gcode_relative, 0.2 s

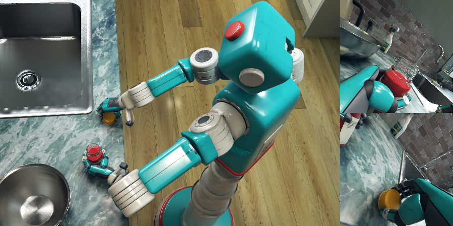R 355 204 24, 7 12 -99, 79 59 12, 33, tips 12 7 82, 16 50 83, 3 52 83, -7 48 80, -18 46 72. L 283 318 61, 88 -48 0, -48 -88 -2, 24, tips 10 -11 81, 14 -47 82, 2 -44 82, -8 -46 79, -18 -53 72. Camera -129 552 1046, 31 -42 -85, -71 -70 9

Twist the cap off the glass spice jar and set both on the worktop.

T1 G91 G1 X0.0 Y0.0 Z0.0 A0.0 B0.0 C0.0 S18.3
T2 G91 G1 X0.0 Y0.0 Z0.0 A0.0 B0.0 C0.0 S9.1
T2 M100 (thumb) -0.2 1.7 1.1
T2 M100 (index) 0.4 -1.4 1.2
